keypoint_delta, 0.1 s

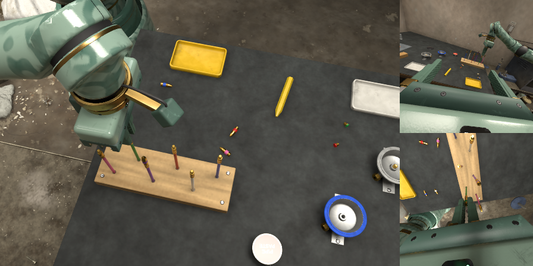R -110 485 212, 1 100 0, -19 0 -98, 8. L 149 387 623, -19 10 -98, -98 -6 19, 110. Camera 627, 0 92 40, 100 0 0

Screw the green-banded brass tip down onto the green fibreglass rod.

R500499500510501490490501510 L500500500
